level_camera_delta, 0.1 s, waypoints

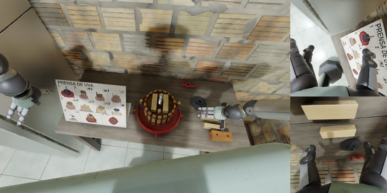R 443 784 374, 5 92 40, -99 0 12, 126, tips 0 -74 146, 23 103 129, 0 74 147, -23 98 133. L -499 537 310, -36 91 21, 51 0 86, 126, tips 0 76 145, 23 -102 129, 0 -74 146, -23 -101 130. Base. Camera 870, 0 84 54, 100 0 0

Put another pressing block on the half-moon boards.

R500501500t500499499i500500500m500499500r500505495 L500500500500500500499t500500500i500500500m500499500r500499499 B499500500
